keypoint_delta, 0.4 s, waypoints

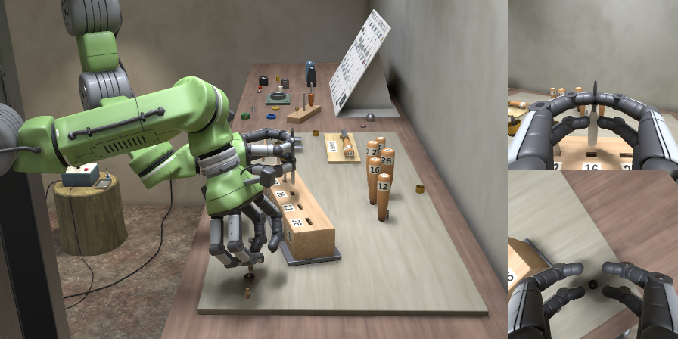R -7 474 796, 34 91 -23, -55 0 -83, 23, tips 18 -20 131, 18 19 131, -18 20 130, -18 -20 130. L 62 376 1018, 98 -1 18, 18 -1 -98, 0, tips 18 9 130, 18 -6 130, -18 -12 130, -18 13 131. Base. Camera 535, -1 38 93, 100 3 0

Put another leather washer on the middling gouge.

R499521501503500504498500496t500500500i500500500m500500500r500500500 L499515500501497501501497501t500497498i500506496m500506497r500492495 B500500500
